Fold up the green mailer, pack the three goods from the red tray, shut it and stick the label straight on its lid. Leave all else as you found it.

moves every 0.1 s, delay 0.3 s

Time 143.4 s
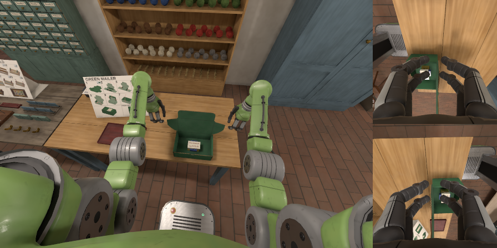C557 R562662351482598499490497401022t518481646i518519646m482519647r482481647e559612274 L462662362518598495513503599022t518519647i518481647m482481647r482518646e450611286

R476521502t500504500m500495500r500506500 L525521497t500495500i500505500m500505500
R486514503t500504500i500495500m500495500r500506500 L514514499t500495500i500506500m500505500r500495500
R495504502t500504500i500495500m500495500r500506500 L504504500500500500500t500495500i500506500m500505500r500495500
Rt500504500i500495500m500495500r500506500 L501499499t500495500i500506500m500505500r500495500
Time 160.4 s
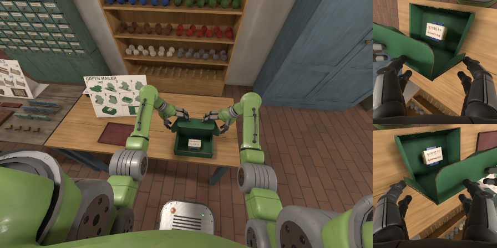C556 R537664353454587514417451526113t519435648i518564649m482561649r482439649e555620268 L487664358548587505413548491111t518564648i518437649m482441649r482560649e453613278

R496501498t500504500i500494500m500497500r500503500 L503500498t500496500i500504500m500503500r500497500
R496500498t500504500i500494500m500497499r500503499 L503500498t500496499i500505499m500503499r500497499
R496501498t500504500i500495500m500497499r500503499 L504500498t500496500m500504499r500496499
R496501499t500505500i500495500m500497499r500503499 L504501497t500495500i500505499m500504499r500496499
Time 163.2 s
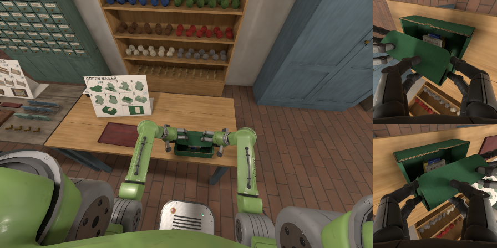C556 R530676334456580541415448510059t518462647i518537646m482535647r482464647e550634234 L490675338551580532415552507056t518536647i518465646m482466647r482535647e451625243

Lr500499500
L500500500500500500500
hold
hold
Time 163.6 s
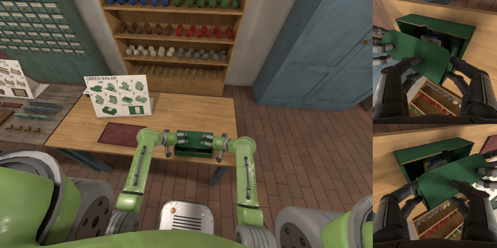C556 R530678332457576548415448506060t518462647i518537646m482536646r482463647e549635226 L490678336552576539415552511057t518537647i518464646m482466647r482535647e450627235

hold
Re500494499 L495486501500500503500t500499500m500501500e500490501
L490471504501500506500t500501500m500501500r500500501
L491466511500500508500i500499500m500498500r500501500
L498471519499500510500t500504500i500496500m500493500r500505500
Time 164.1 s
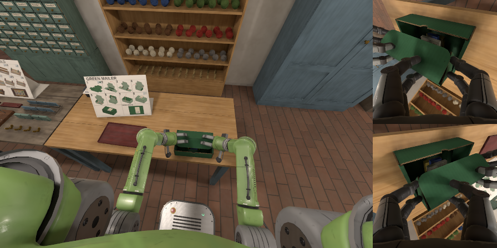C556 R530678332457576548415448506060t518462647i518537646m482536646r482463647e549635226 L490677336552577539415552511057t518537647i518464646m482466647r482535647e450627235

L511484529496501513500t500506500i500493500m500490500r500508500
L523500536493502514500
L531509541492502515500m500496500
L534513542492502515500
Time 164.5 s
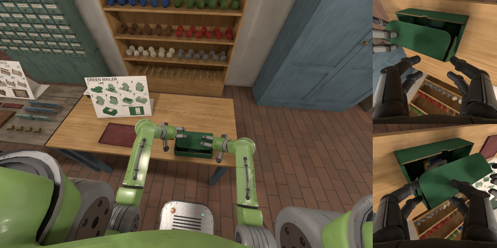C556 R530680332457576548415448506060t518462647i518538646m482537646r482464647e549636226 L487667341543582539410542511059t518538647i518463646m482464647r482536647e451624241

L533514539492502514500r500500499
L530514536493501513500
L525520531494501511500
L519529526496501508500
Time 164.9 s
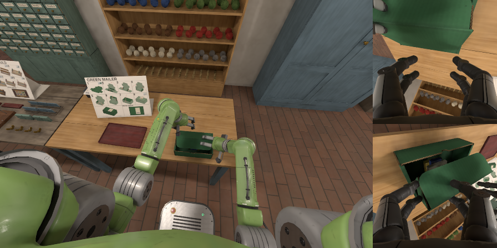C556 R530680332457576548415448506061t518462647i518538646m482537646r482464647e549636225 L498670357524593527403522510070t518543647i518457646m482457647r482543647e459620267

L511539518498501505500
L504546510
L499544502
L497536496
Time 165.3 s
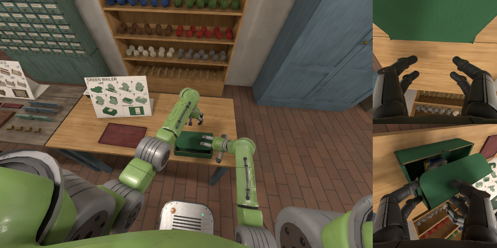C556 R530680332457576548415448506061t518462647i518539647m482538647r482464647e548636225 L509680371508598517401507511070t518543647i518457646m482457647r482542646e472612290

L498524490
L498512486
L498503489
hold
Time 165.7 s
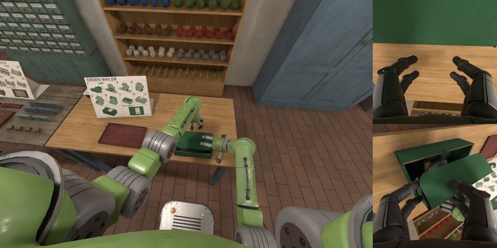C556 R530680331457576548415448506061t518462647i518539647m482538647r482464647e548636225 L510697373507598516401505511070t518543647i518457646m482457647r482542646e475615295

L499500498
hold
Rt500501499i500496500e500494500 Le501493502
R500502498501503495500t500498500i500499500m500501500r500497500
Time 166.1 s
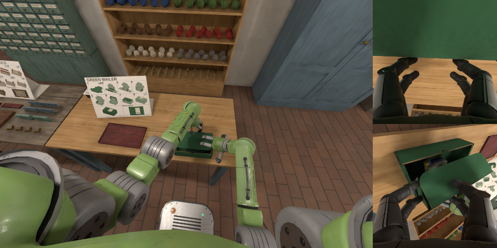C556 R530680332457576548415448506061t518462647i518539647m482538647r482464647e548636225 L510700370507598517401505511070t518543647i518457646m482457647r482542646e474618291

R501504497502506488500t500490501i500508501m500510501r500489501
R502506495503508485500t500484500i500515500m500517500r500481500
R502506495504507486500t500485499i500516500m500516500r500482499
R501509495506505490500i500514499m500514499r500489499
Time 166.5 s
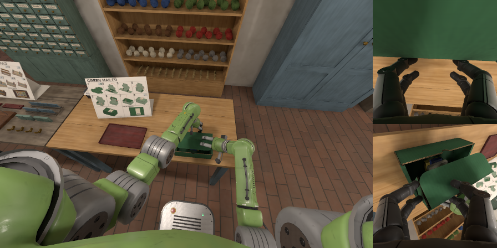C556 R530681332457577548414449506062t518462647i518539647m482538647r482464647e548635224 L510702369507598517401505511070t518543647i518457646m482457647r482542646e474618292

R499513494509503494500i500511500m500510499 Lt500499499
R498515493510502497500i500508500
R498515493510501498500i500506500
R498515493508500498500
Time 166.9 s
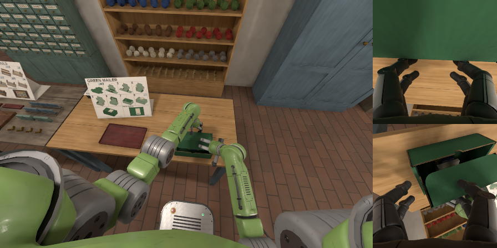C556 R532684330478580556407466512095t518444647i518554646m482556647r482445647e550636218 L509702370507598517401505511070t518544647i518457646m482457647r482542646e474618292

R498515493505500498500i500502499m500500499
R499511495503500499500m500499500
R499505498i500500499m500498500
Ri500499500m500498501
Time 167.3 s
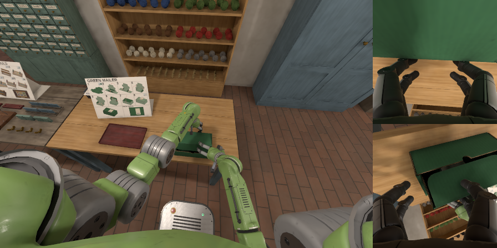C556 R531690327481572567406467509102t518443646i518560647m482561646r482443647e551636209 L509702370507598517401505511070t518543646i518457646m482457647r482542646e474618292

Ri500498501m500497501 Lt500499501
Ri500498501m500497501
Ri500497501m500496501 Li500499501
R500502499495501500500i500497501
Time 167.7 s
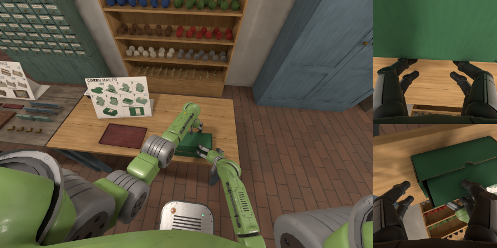C556 R531693326481570569406467508102t518443646i518561646m482560646r482443647e552637207 L510702369507598517401505511070t518543646i518457646m482457647r482542646e474618292

R500505498488501500500i500496501m500496501 Lt501499500
R500507497484501501500m500495501
R500507497483500501500i500496500 Li500501500
R499506496483500501500i500497500m500494501
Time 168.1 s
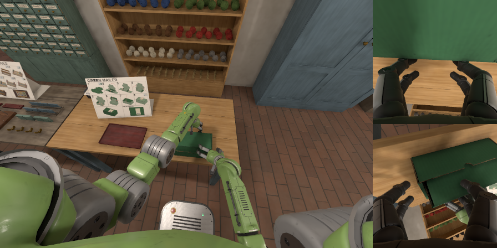C556 R531694326481573565406467510101t518443646i518559646m482559646r482443647e552637208 L510702370507598517401505511071t518543647i518456647m482457647r482542646e474618292

R499505495483500501500i500500499
R500506495484500501500i500501500m500494501 Li500501499
R500507495484500501500i500502500
R500509496486500501500
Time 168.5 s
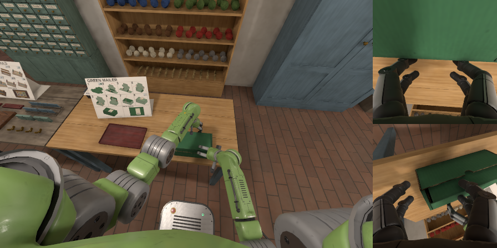C556 R531697323479586546407468518097t518443646i518555647m482558646r482443647e550637216 L510702369507598517401505511070t519543647i518457647m482457647r482542646e474618292

R500511497488500500500 Lt499500500
R500510497492500500500 Li500499500
hold
Rm500495500 Lt500500499
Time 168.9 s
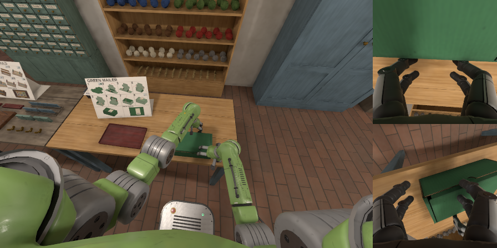C556 R531700321477594526408470524098t518443646i518557647m482557647r482443647e549636227 L510702369507598517401505511069t519542647i518458646m482457647r482542646e474618292

hold
R499499499
R500488500500501500500 L499487502500501500500t500501500
R501471501501503500500t500501500i500499500m500495500r500501500 L498471504500502500500t500499500i500501500m500501499r500499500
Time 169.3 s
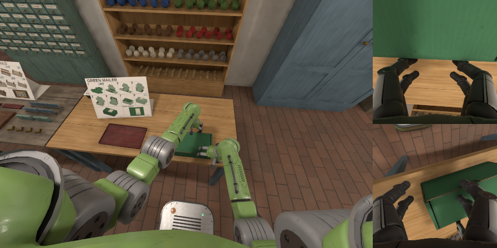C556 R531702321476595522408471526099t518443646i518557647m482557647r482443647e549636230 L510702369507598517401505511069t518542647i518457646m482457647r482542646e474618291

R502463504504508500500t500507500i500493500m500494500r500506500 L493466501500507500500t500493500i500507500m500506499r500493500
R504467507506514500500t500512500i500488500m500490500r500512500 L485472495500514500500t500488500i500512500m500512500r500488500
R507474511509520501500t500511500i500488500m500488500r500512500 L477479488500521501500t500488500i500512500m500512500r500488500
R509479515512525502500t500507500i500488500m500488500r500512500 L471485484499526501500t500489500i500512500m500512500r500488500
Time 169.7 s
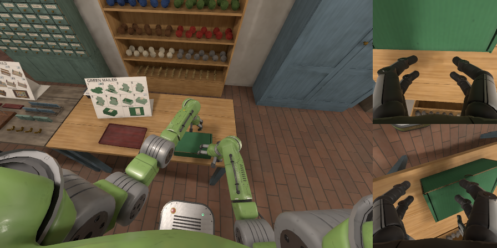C556 R531697321477595523408471528098t518443646i518557647m482552647r482443647e549635229 L509696370507598517401505513069t518543646i518457646m482458647r482542646e473616291

R510483516513528502500t500504500i500488500m500488500r500512500 L469489481499529501500t500489500i500512500m500512500r500488500
R510484516514529501500t500505500i500488500m500488500r500512500 L468491480499530501500t500489500i500512500m500512500r500488500
R509485515513526501500t500506500i500488500m500488500r500512500 L468492480499531501500t500489500i500512500m500512500r500488500
R508488512510521501500t500510500i500488500m500488500r500512500 L468491480499531501500t500489500i500512500m500512500r500488500
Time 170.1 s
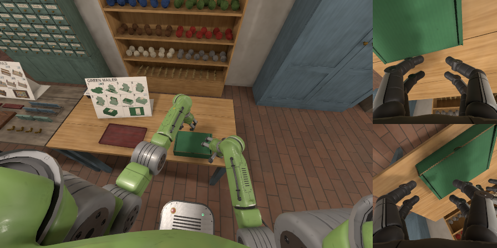C556 R535685327484590540420465548073t518456646i518544647m482540647r482457647e549633225 L501686366511598514409504540043t518529646i518470647m482470646r482529646e467617285

R506492508507515501500t500512500i500488500m500493500r500512500 L468491479499531502500t500494498i500510497m500510497r500490497
R503495505505509500500t500512500i500490500m500495500r500506500 L468491479499531502500t500501500i500501500m500501500r500499500
R501497502503504500500t500512500i500495500m500496500r500506500 L468492479499531501500t500498501i500502501m500502501r500498501
Rt500502500i500497499m500496499r500504499 L469492480499530501500t500491497i500513495m500513495r500488495
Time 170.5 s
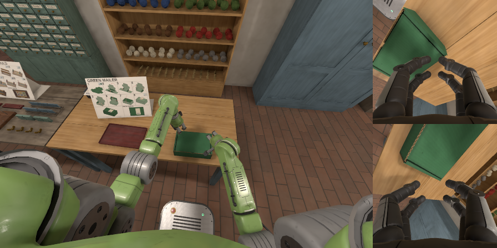C556 R539678334502581558443453568050t518463647i518529647m482526647r482471647e551633221 L487682358515599508436504577014t518514646i518484647m482484647r482515647e460619278

Rt500508497i500485495m500484495r500517495 L478494486499521501500t500501500i500500501m500500501r500500501
Rt500503500i500499500m500499500r500502500 L490497494499509501500t500501500i500501500m500501500r500499500
Rt500506499i500494498m500494498r500506498 Lt500499501i500502500m500502500r500498500
Rt500497501i500506502m500507502r500494502 Lt500499501i500498501m500499501r500501501
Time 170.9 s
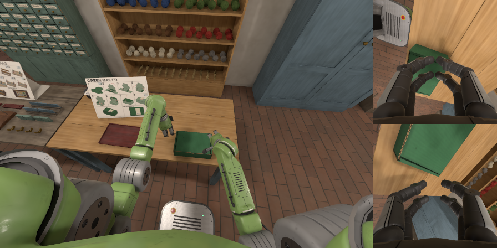C556 R540677336506579561449449570028t518477647i518520646m482520646r482479647e551634221 L473679349515599500477503597002t518509645i518491646m482491645r482508645e455620272

Rt500500501 Lt500497499i500506498m500506498r500494498
Lt500501501i500497501m500498501r500503501 B501502501
Ri500502501 L500499498r500503501 B502505501
Lm500497501 B503510502
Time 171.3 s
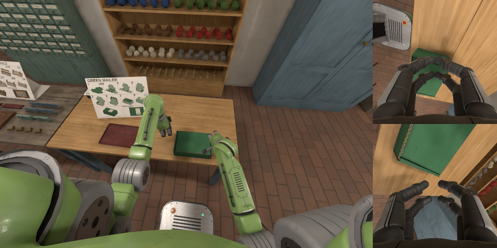C556 R540677336506579561449449570018t518481646i518514645m482513645r482486645e551634221 L471678348514599498485504599000t518509646i518493645m482492646r482508646e454620272

B504515503
Rr500499500 B505520504
B506524505
B508529506
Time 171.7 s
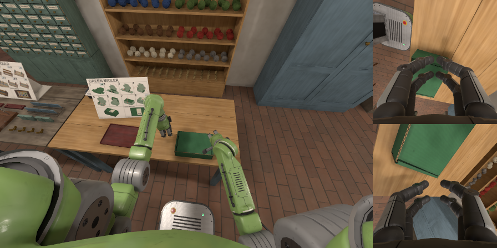C556 R540677336506579562449449570023t518481647i518519647m482519646r482482646e551634222 L470678348514599498485504599003t518510647i518491646m482491647r482510647e454620272

B509533507
B510537508
B511541509
B512545510
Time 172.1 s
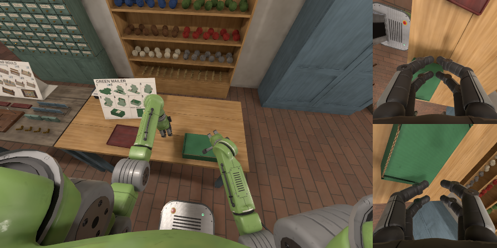C556 R540677336506579561449449570023t518481647i518519647m482519646r482481646e552634221 L471678348514599498485504599004t518510647i518490646m482490647r482510647e455620272

B512548510
B513551511
B515555511
B516557512
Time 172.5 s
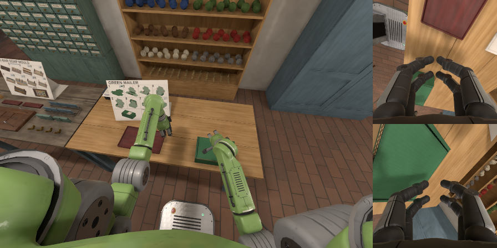C556 R540677336506579561449449570023t518481647i518519647m482519646r482481646e553634220 L471678348514599498485504599004t518510647i518490646m482490647r482510647e456620271

B516559513
B516562514
B516564513
R499499498 B517566513
